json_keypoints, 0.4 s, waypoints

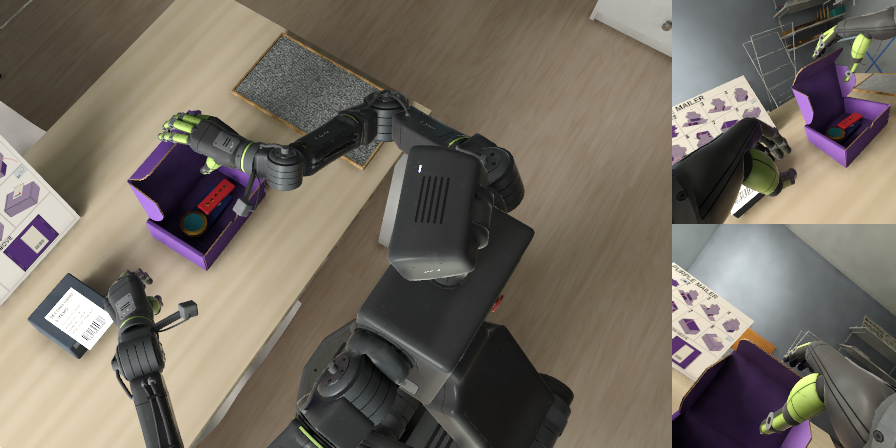R 571 -8 1014, 66 11 -75, 74 8 67, 91, tips 15 -7 125, 21 100 126, 4 100 126, -13 100 121, -28 100 105. L 469 239 952, 11 -40 -91, -92 31 -25, 21, tips 15 -29 124, 22 -65 125, 4 -65 125, -13 -65 122, -27 -68 109. Base. Camera -39 487 2306, 20 -37 -91, -84 -55 4
{"right": {"points": [491.9, -20.4, 1103.5, 529.5, -12.3, 976.9, 612.1, -3.0, 1051.1], "thumb": [15.3, -6.8, 124.5], "index": [21.0, 99.7, 125.6], "middle": [4.0, 99.5, 125.6], "ring": [-12.6, 100.0, 121.3], "little": [-27.6, 99.5, 104.9]}, "left": {"points": [455.8, 287.2, 1061.0, 450.2, 245.7, 946.7, 488.3, 233.0, 956.9], "thumb": [15.2, -28.9, 124.1], "index": [21.5, -65.4, 125.2], "middle": [4.3, -65.2, 124.9], "ring": [-12.8, -65.4, 122.0], "little": [-27.3, -67.7, 109.4]}, "base": [0.0, 0.0, 0.000]}

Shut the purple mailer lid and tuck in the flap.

{"right": {"points": [512.9, -20.5, 1075.8, 560.3, -10.3, 952.6, 636.9, -2.1, 1033.3], "thumb": [15.4, -6.7, 124.6], "index": [21.2, 99.6, 125.8], "middle": [4.1, 99.4, 125.5], "ring": [-12.6, 100.1, 121.3], "little": [-27.5, 99.4, 105.3]}, "left": {"points": [455.6, 287.7, 1060.7, 449.9, 246.2, 946.3, 488.2, 233.5, 956.6], "thumb": [15.3, -28.9, 124.1], "index": [21.0, -64.7, 125.4], "middle": [4.3, -65.1, 124.8], "ring": [-12.8, -65.3, 122.0], "little": [-27.4, -67.1, 109.4]}}
